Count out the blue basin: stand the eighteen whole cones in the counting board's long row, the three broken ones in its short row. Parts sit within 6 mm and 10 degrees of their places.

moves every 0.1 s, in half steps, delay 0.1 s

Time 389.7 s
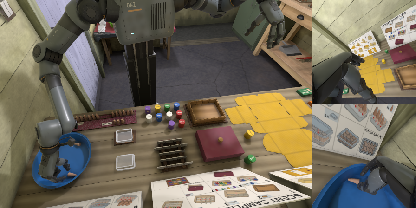C551 R400672286510599501467504406010t517528624i525564625m506544574r487540566e380596392 L613582400500600500449500586096t517513622i529394623m506393625r482393621e594583494

R502522499
R503528501
R501522502
R500514500
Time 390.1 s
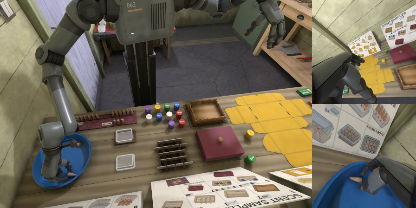C551 R400677286510599501467504406010t517528624i525564625m506544574r487540566e381598392 L613582400500600500449500586096t517513622i529394623m506393625r482393621e594583494

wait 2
Ri500500501
hold
Rt500506499i500496500
Rt499506500i499495500
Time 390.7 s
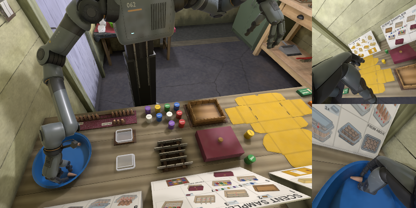C551 R400677286510599500467504406009t517528624i525564625m506544574r487540566e382599392 L613582400500600500449500586096t517513622i529394623m506393625r482393621e594583494

Ri499494500
Rt500501499i500498499
Rt501503498i500497498m500500499r500500499
Rm500500497r500500497
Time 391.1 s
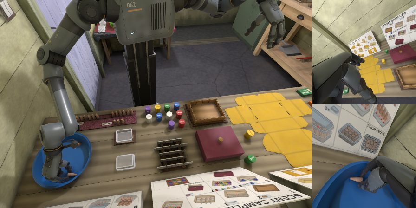C551 R400677286510599500467504406005t516531624i525561626m506544574r487540566e382599392 L613582400500600500449500586096t517513622i529394623m506393625r482393621e594583494

Rt501506499i499495499
Rm500500497r500500497
hold
hold
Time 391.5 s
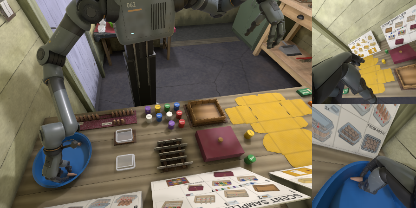C551 R400678286510599500467504406004t517532623i525560625m506544571r487540563e382599392 L613582400500600500449500586096t517513622i529394623m506393625r482393621e594583494

hold
R500496500
R500490500
R500476500
R499462503
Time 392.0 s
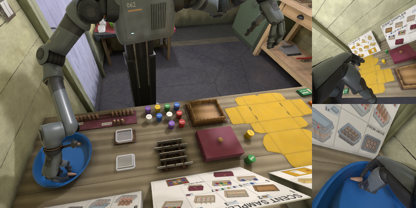C551 R400677286510599501467504406004t516532624i525561625m506544570r487540562e382598392 L613582400500600500449500586096t517513622i529394623m506393625r482393621e594583494

R503446518
R507438540500498500500
R511450575500494500500
R518470604500492500500
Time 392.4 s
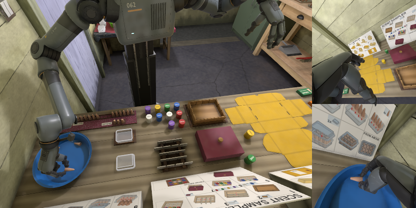C551 R401666290510599500468504405004t516532624i525561625m506544570r487540562e376593396 L613582399500600500449500586096t517513622i529394623m506393625r482393621e594583494

R522488620502492499500
R521496623502492499500e477468592
R523500622499490498500e485468596
R523506622499490498500e497474599
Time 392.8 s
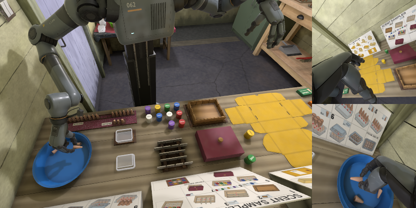C551 R406662315510599501474504404004t516532624i525561625m506544570r487540562e369585415 L613582400500600500449500586096t517513622i529394623m506393625r482393621e594583494

R521518618502492499500e509484597
R520534608502492499500e519496589
R516552582e523512566
R510560550500496500500
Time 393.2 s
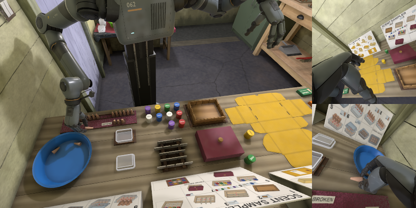C551 R411666340510599502481504402004t516532624i525561625m506544570r487540562e371582437 L613582400500600500449500586096t517513622i529394623m506393625r482393621e594583494

R506552521
R502536506t502505499m500500499
R500518500
hold
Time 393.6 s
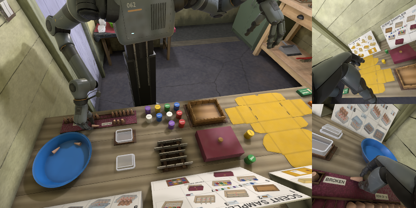C551 R412676347510599502483504402004t517532624i525561625m506544570r487540562e376587442 L613582400500600500449500586096t517513622i529394623m506393625r482393621e594583493

hold
hold
Rt501504499
Rt500501500i500499500
Rt500499500i500501500
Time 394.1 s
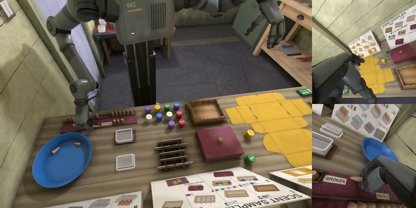C551 R412677347510599503483504402004t517532624i525561625m506544569r487540562e376588442 L613582400500600500449500586096t517513622i529394623m506393625r482393621e594583494

Rt500499500i500501500
Rt500498500i500502500
Rt500497500i500503500
hold
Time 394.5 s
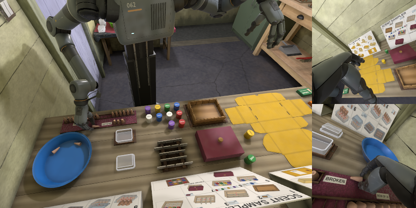C551 R412677347510599503483504402006t517530624i525562625m506544569r487540562e376588442 L613582400500600500449500586096t517513622i529394623m506393625r482393621e594583494

Rt500499500m500500502r500500502
Rm500500504r500500503
Rr500500503
Rm500500503r500500502
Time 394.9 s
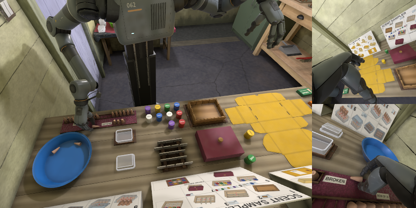C551 R412677347510599503482504402009t517528624i525565625m506544572r487540565e376588442 L613582400500600500449500586096t517513622i529394623m506393625r482393621e594583494

hold
Rr500500501
R502500499500500504500m500500501
R509500501502498527500
R515500501505496554500
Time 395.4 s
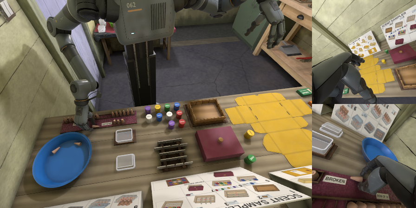C551 R412677347506600503482504402009t517528624i525565625m506544575r487540566e376588442 L613582400501600500449500586096t517513622i529394623m506393625r482393621e594583493

R520500501506494573500
R523502500506492579500e533570436
R522504500506490573500
R517506500506490562500
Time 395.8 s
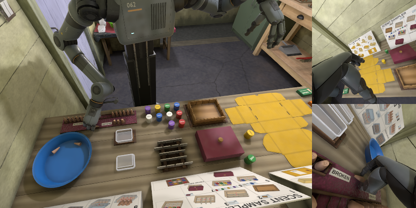C551 R415677347455589506487499401009t517529624i525565625m506544575r487540566e381601433 L613582400500600500449500586096t517513622i529394623m506393625r482393621e594583494

R513504501504492545500
R509502501502494529500
R503502501501498515500
R500502500
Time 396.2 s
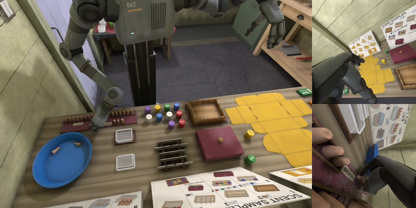C551 R416677347430571505492499400009t517529624i525565625m506544575r487540566e388610424 L613582400500600500449500586096t517513622i529394623m506393625r482393621e594583494

hold
hold
hold
R501500497t500506500i499494500
R502502495502504499500
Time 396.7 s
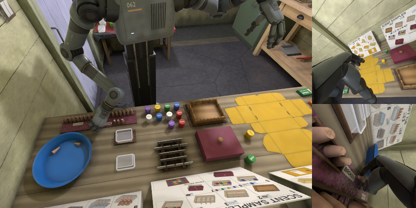C551 R416677347429570505492499400009t517529624i525565625m506544575r487540566e389610424 L613582400500600500449500586096t517513622i529394623m506393625r482393621e594583494

Rt500506500i499493500
Rt500505500i499493500
Rt501503499i500496499
Rt501504498i500495497m500500498r500500498
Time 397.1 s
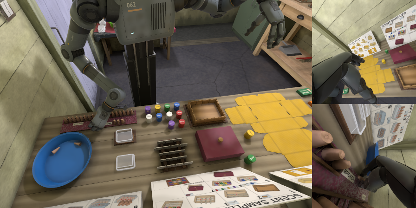C551 R417678347429571507490500400001t516534624i524559626m506544575r487540566e390611423 L613582400500600500449500586096t517513622i529394623m506393625r482393621e594583494

Rm500500497r500500497
R500496500t501504499
R500492500i500497499m500500497r500500498
R500480500
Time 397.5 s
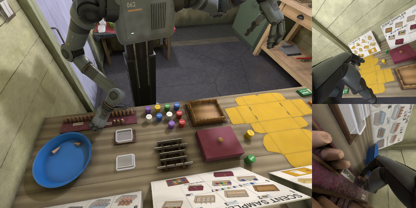C551 R417677347430571507490500400001t516533624i524558625m506544572r487540564e390611423 L613582400500600500449500586096t517513622i529394623m506393625r482393621e594583494

R501464502499502496500
R503450507497510482500e486484518
R506444517498520467500e486482535
R512458525494528451500e493480556
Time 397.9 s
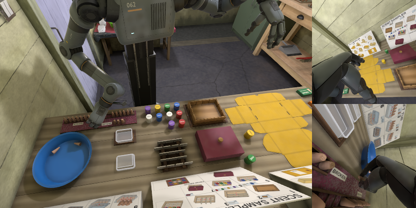C551 R418669348437577509485500401001t516534624i525558625m506544570r487540563e388609425 L613582400500600500449500586096t517513622i529394623m506393625r482393621e594583494

R515478528490532440500
R515490533489532436500
R515498535484532435500
R515500535480532437500
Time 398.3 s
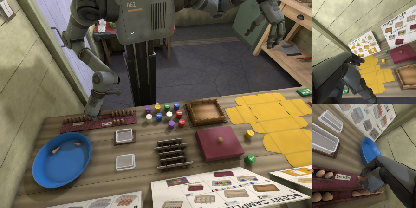C551 R423665355481597512463505407001t516534624i525558625m506544570r487540563e388603441 L613582400500600500449500586096t517513622i529394623m506393625r482393621e594583494

R515504535478530438500
R516508537476528436500
R518514536472526438500
R517526534471522445500
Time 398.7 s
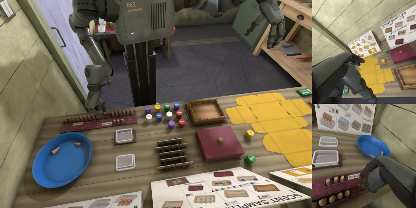C551 R428666362530595495447512416001t516534624i525558625m506544570r487540563e393592463 L613582400500600500449500586096t517513622i529394623m506393625r482393621e594583494

R515536528474518454500e558482551
R512538519483512472500e534498521
R505532509493504488500e521510505
R503520501e513510499
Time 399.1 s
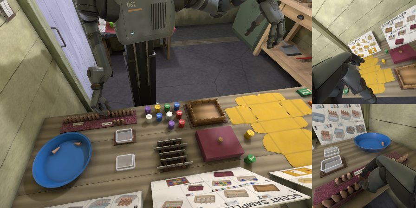C551 R432673367553581476441515421001t516534624i525558625m506544570r487540563e405587474 L613582400500600500449500586096t517513622i529394623m506393625r482393621e594583494

Re504506499
hold
hold
hold
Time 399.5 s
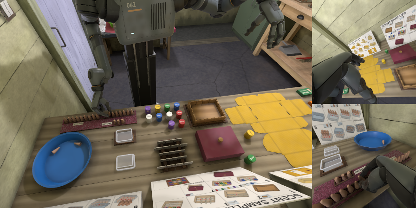C551 R432674367554581476441515420001t516534624i525558625m506544570r487540563e407589474 L613582400500600500449500586096t517513622i529394623m506393625r482393621e594583494

hold
hold
R499504498502500499500
R501508497504500500500
R502512499504500500500
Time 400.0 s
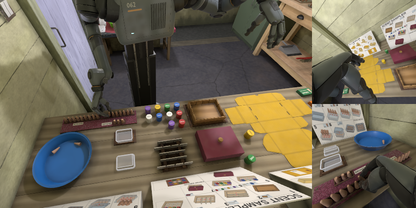C551 R432675367554581477442516421001t516534624i525558625m506544570r487540563e406589474 L613582400500600500449500586096t517513622i529394623m506393625r482393621e594583494

R500512500
R500510500
hold
hold
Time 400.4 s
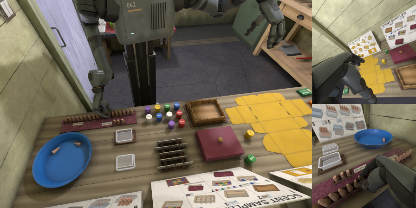C551 R432677367554581478441517421001t516534624i525558625m506544570r487540563e405590473 L613582400500600500449500586096t517513622i529394623m506393625r482393621e594583494

Rm500500499r500501499
Rt501502500i500499500r500500499
Rt500499500i500501500m500500501r500499500
Ri500501500m500500501r500499501
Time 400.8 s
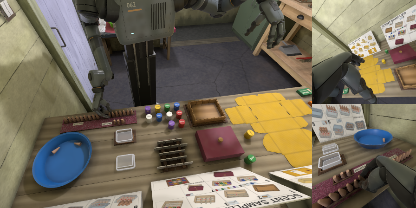C551 R432677367554581478441517421002t517533624i525559625m506544570r487541562e405590473 L613582400500600500449500586096t517513622i529394623m506393625r482393621e594583494

Rt500498500i500502500
Rt500497500i500502500
Rt500496500i500504500
Rm500500501r500500501
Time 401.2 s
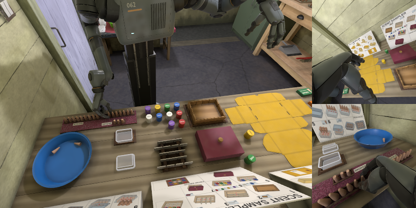C551 R432677367554581478441517421005t516531624i525561625m506544571r487540563e406590473 L613582400500600500449500586096t517513622i529394623m506393625r482393621e594583494

Rm500500502r500500502
Rm500500503r500500503
Rm500500503
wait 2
R500484500
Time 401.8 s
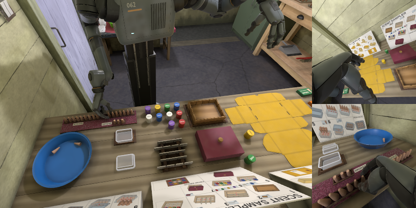C551 R432677367554581478441517421009t516528624i525564625m506544574r487540566e406590473 L613582400500600500449500586096t517513622i529394623m506393625r482393621e594583494

R500468500
R498462501e465472498
R496460495e415458468
R484454470503498507500r500500501e387460434
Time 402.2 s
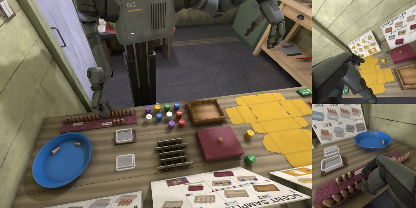C551 R432672367554581478441517421009t516528624i525564625m506544574r487540566e402587473 L613582400500600500449500586096t517513622i529394623m506393625r482393621e594583494

R468452444509494518500
R457464414513492527500
R450484397513490536500
R447492388512490538500e436506355
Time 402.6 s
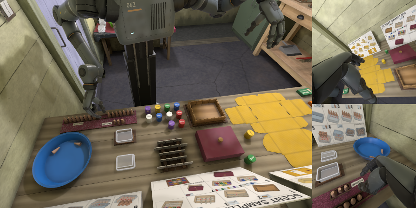C551 R425663356544588484442514420009t516528624i525564625m506544574r487540567e378580454 L612582400501600500449500586096t517513622i529394623m506393625r482393621e594583493

R444496386512490538500e456502356
R442504387513488540500e476504364
R444514393510490539500e492510379
R457530414508492531500e508522407
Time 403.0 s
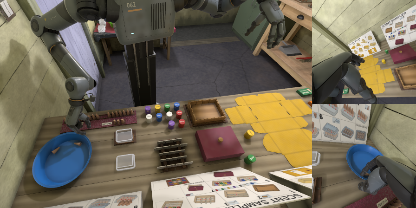C551 R412662331518598495446506416009t516528624i525564625m506544574r487540567e368582423 L613582400500600500449500586096t517513622i529394623m506393625r482393621e594583494

R470544439504494522500e515530439
R486542469
R496532491500498504500
R500518500
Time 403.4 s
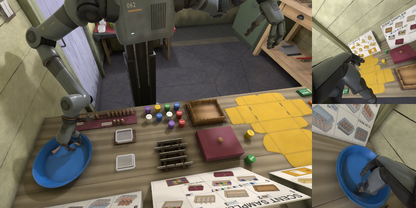C551 R404670316501600500449500414009t516528624i525564625m506544574r487540567e370587408 L613582399500600500449500586096t517513622i529394623m506393625r482393621e594583494

hold
hold
hold
hold
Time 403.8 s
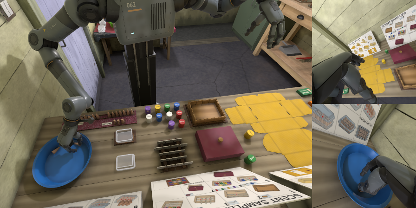C551 R404672316500600500449500414009t516528624i525564625m506544574r487540567e371589408 L613582400500600500449500586096t517513622i529394623m506393625r482393621e594583494

hold
R503510501499502498500
R503522501
R502522499
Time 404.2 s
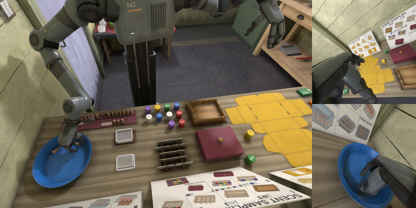C551 R404674317501600499449500414009t516528624i525564625m506544574r487540567e372589408 L613582400500600500449500586096t517513622i529394623m506393625r482393621e594583494

R500516500
R496510501
R492504501
R483502494
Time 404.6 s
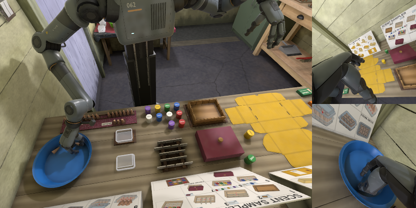C551 R404677316501600499449500414009t516528624i525564625m506544574r487540567e373592409 L613582400500600500449500586096t517513622i529394623m506393625r482393621e594583494

R473500485
R469500480
R471498481e495486487
R484486491
